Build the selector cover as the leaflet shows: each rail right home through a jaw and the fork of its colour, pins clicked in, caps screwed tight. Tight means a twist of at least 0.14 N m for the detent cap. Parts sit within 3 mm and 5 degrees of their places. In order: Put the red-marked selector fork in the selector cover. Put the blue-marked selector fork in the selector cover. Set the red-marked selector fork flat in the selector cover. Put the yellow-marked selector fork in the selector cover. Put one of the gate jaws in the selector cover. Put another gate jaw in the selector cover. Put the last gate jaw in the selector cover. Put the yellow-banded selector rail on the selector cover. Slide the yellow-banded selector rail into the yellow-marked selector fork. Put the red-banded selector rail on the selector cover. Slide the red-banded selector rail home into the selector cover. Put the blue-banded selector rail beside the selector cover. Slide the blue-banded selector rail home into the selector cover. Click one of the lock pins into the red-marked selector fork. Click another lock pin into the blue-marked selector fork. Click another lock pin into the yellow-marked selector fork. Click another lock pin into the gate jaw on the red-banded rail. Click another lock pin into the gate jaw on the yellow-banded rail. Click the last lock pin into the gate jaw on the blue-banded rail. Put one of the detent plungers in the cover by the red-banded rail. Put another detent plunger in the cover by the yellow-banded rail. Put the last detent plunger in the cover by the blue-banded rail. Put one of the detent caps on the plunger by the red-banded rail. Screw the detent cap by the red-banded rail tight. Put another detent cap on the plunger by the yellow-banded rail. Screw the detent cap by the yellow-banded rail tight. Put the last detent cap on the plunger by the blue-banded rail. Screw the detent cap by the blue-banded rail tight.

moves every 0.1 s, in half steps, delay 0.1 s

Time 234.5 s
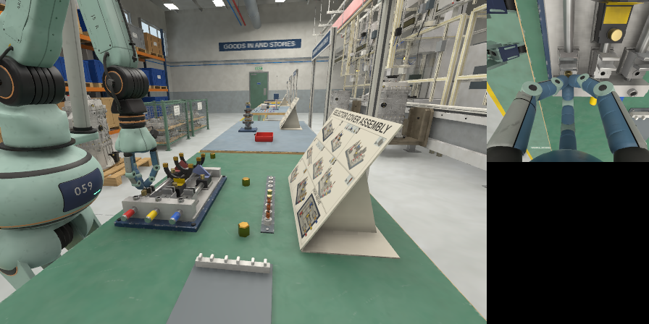C517 R433557391500600500579500439000t500493647i507505648m493504648e406412398

Rt500505497i494496496m506496496
R500506500t500506497i494496496m506496496
R500512500
R500514500t500505498
R500514500
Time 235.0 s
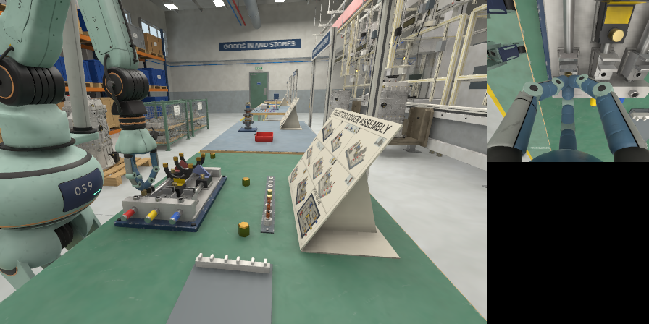C517 R433558391500600500579500439000t500493647i507504647m493504647e408414397

R500512500
R498514500
R498514500t500508496i491495496m510495495
Rt500509495i490494495m511494493
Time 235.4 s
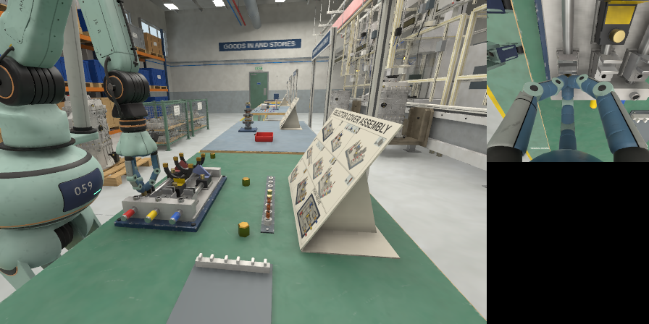C517 R433559390500600500579500439000t500493647i506504646m493504647e408414397

R498514500t500510495i489494494m512493493
Rt500511495i488493494m513493492
R498510500t500510495
R498492500t500504497i494497497m507496495
R504468500t500493499i505503499m496502498
R520438505500496500500t500487500i512506500m489506500
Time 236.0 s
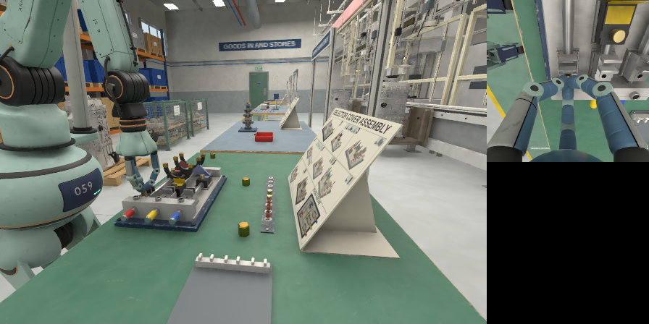C517 R433557390500600500579500439000t500493647i506504646m493504647e405412398

R544428511500492500500t500487501m489507501
R581448521500486500500t500492500i508505501m492505501
R615476528500482500500
R629502530500478502500t500499500
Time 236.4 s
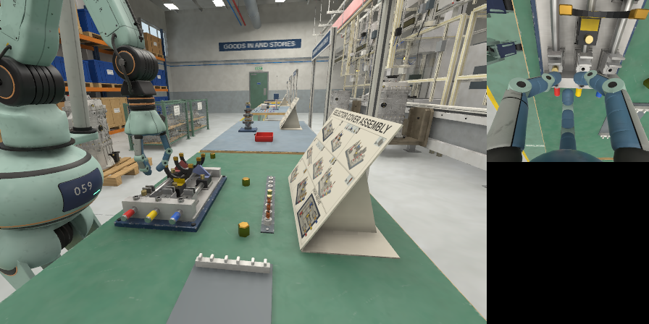C517 R446545394500600500584500445024t500480647i517510646m483510647e403410402

R633512532500478500500
R633516532500478500500
R629516530500478500500
R629518530500476498500
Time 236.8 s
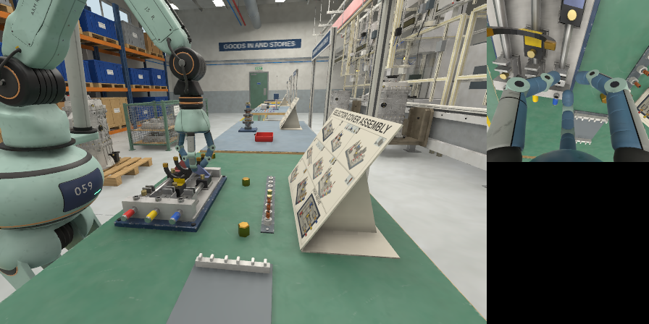C517 R475547401498600500591501460026t500479647i518511646m482510647e420422405

R631518532500476498500
R627518530500478498500
R621520530500480498500
R607528526500482498500
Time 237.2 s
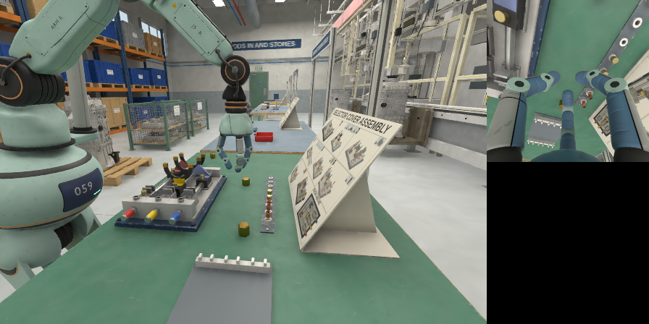C517 R502551408498600499597502476026t500479647i518511646m482511647e435439408

R589536521500484498500
R562544514500490498500
R538548509500494496500
R518542503
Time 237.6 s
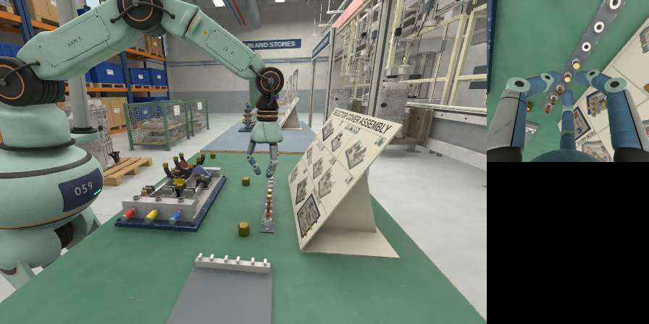C517 R519559412498600499599502486026t500479647i518511646m482511647e444456410

R506530500500498498500
R502516500
hold
R500502500
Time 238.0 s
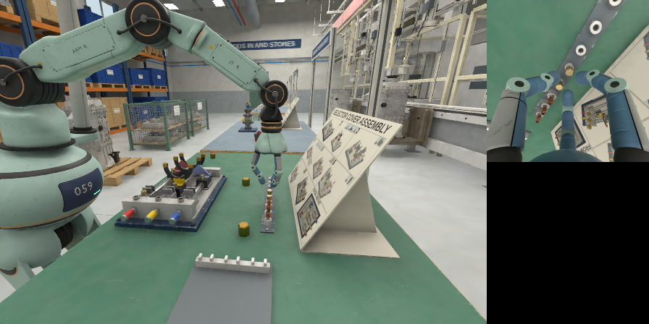C517 R521564413499600499599501487026t500479647i518511646m482511647e446459410

hold
hold
R500502500
R500518500502500498500
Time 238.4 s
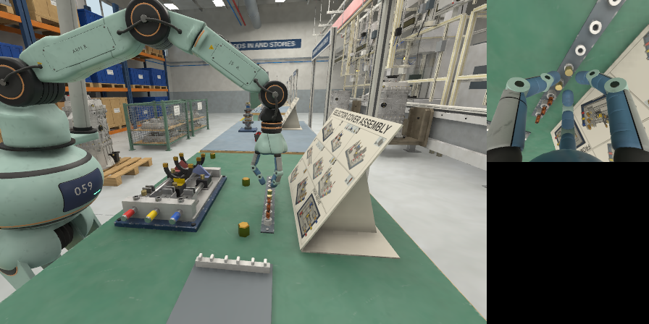C517 R521564412499600499599501487026t500479647i518511646m482511647e446459410

R500536500
R500538500
R502528500
R500516500
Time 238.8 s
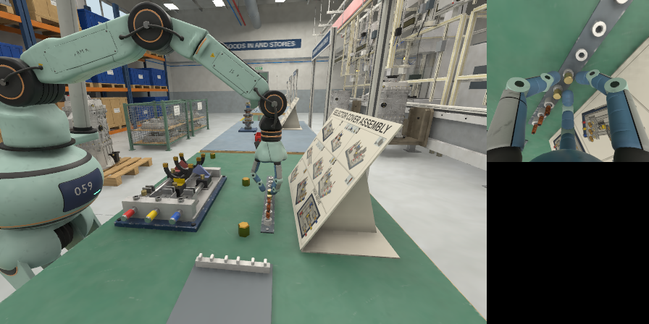C517 R521571413500600500599500487026t500479647i518511646m482511647e447463410

hold
hold
hold
Rt500506500i496498500m504498500
hold
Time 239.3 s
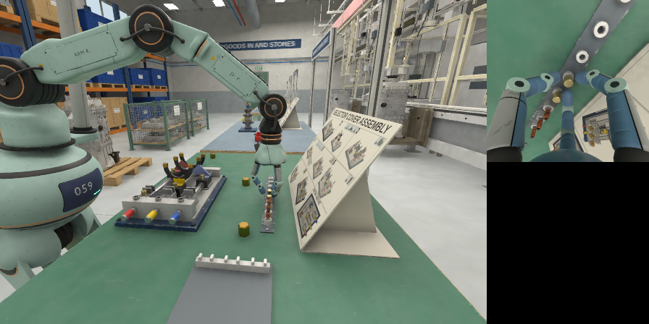C517 R521572413500600500599500487024t500480647i517510646m482510647e447464410

Rt500506500i496498500m504497500
Rt500506500i496497500m504497500
Rt500506500i496497500m504497500
Rt500506500i496497500m505498500
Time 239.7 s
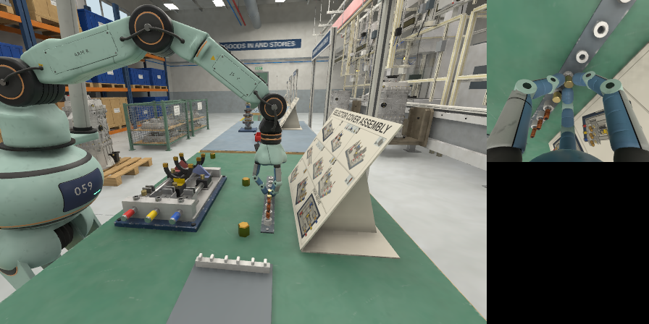C517 R521572413500600500599500487012t500488647i513508647m487507647e447464410

Rt500505497i495497497m506497497
Rt500513492i484490489m517490489
Rt500521486i474485480m526485480
Rt500523484i471484477m528484477
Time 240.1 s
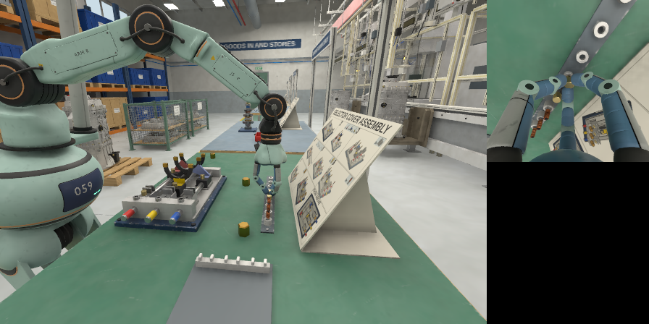C517 R521572413500600500599500487008t500490646i512506646m489506646e447464410

Rt500523485i472484478
Rt500522486m527484478
R500494500
R500486500
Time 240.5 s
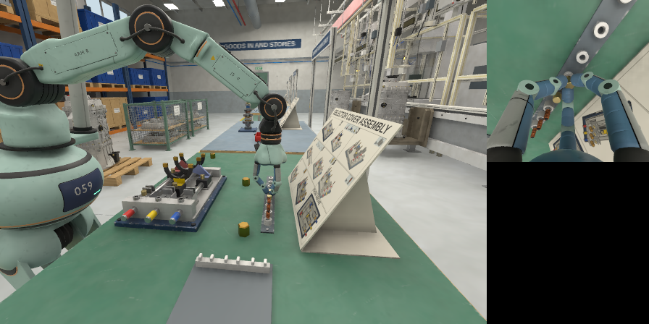C517 R521571413500600500599500487007t500491646i511507646m489506646e447463410

R496478498502502500500
R484474495502504500500
R464468489500508500500
R439466480498512500500
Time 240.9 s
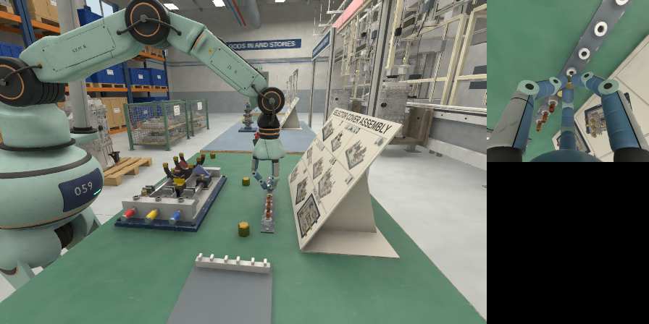C517 R517566411500600501599500484007t500491646i511507646m489506646e444456409

R417466471500516500500
R397464467500520502500
R385464462500524502500
R383466462500524502500
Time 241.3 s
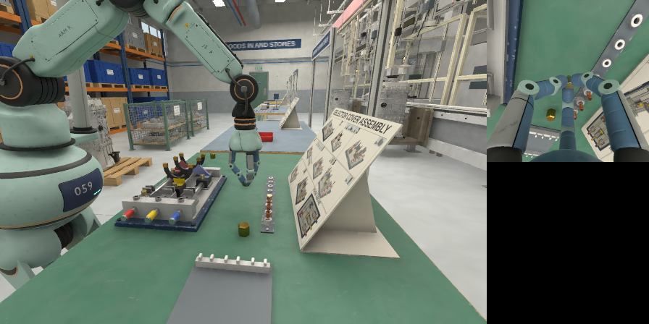C517 R496559404501600500595499470007t500491646i511507646m489506646e433437406

R381466462500524502500
R385466462500524504500
R387466462500524504500
R389468462498524502500
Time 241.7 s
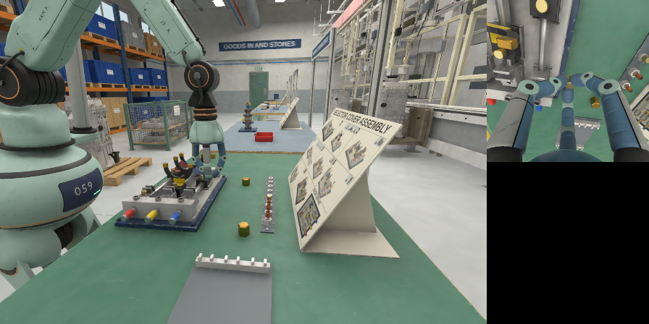C517 R471551396500600500588500453007t500491646i511507646m489506646e418421402

R397478467498522502500
R409492471500518504500
R431512478500514504500
R452530484500510502500
